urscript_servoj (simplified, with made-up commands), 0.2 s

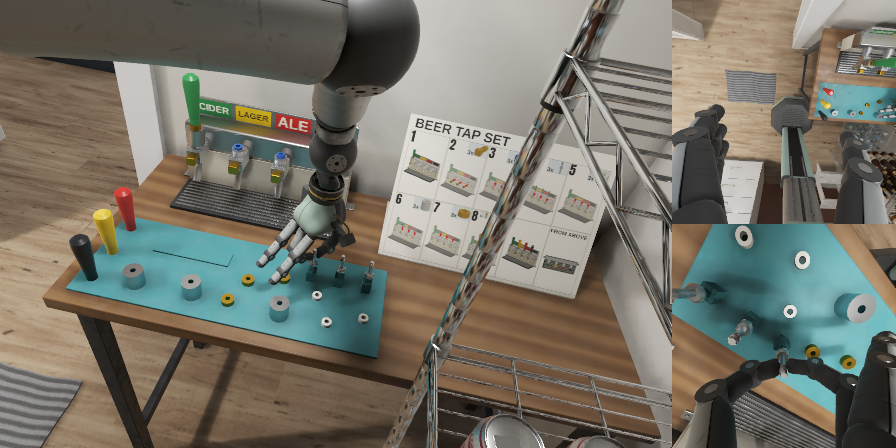R joints 77 59 -117 75 -53 5 -26, 478 -480 61, -4 4 -100, -70 71 6, 4, tips 0 -12 130, 23 99 133, 0 9 132, -23 99 132. L joints 143 19 -129 93 -71 48 -115, 536 144 543, 0 0 -100, 0 -100 0, 126, tips 0 76 145, 23 -74 147, 0 -74 147, -23 -74 147. Torso joints 898. Base. Camera -111 -552 671, 75 5 -66, 17 -98 12
right: servoj([1.3410, 1.0262, -2.0385, 1.3139, -0.9244, 0.0870, -0.4539])
right: rq_move(247)
right: set_thumb([0.000, -0.012, 0.130])
right: set_index([0.023, 0.099, 0.133])
right: set_middle([0.000, 0.009, 0.132])
right: set_ring([-0.023, 0.099, 0.132])
left: servoj([2.5019, 0.3289, -2.2430, 1.6287, -1.2444, 0.8442, -2.0053])
left: rq_move(0)
left: set_thumb([0.000, 0.076, 0.145])
left: set_index([0.023, -0.074, 0.147])
left: set_middle([0.000, -0.074, 0.147])
left: set_ring([-0.023, -0.074, 0.147])
set_torso([0.898])
set_base([0.000, 0.000, 0.0000])

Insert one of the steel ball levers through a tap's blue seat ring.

right: servoj([1.3447, 1.0299, -2.0374, 1.3212, -0.9286, 0.0843, -0.4520])
right: rq_move(255)
right: set_thumb([0.000, -0.006, 0.125])
right: set_index([0.023, 0.096, 0.135])
right: set_middle([0.000, -0.003, 0.123])
right: set_ring([-0.023, 0.096, 0.135])
set_base([0.000, 0.000, 0.0001])
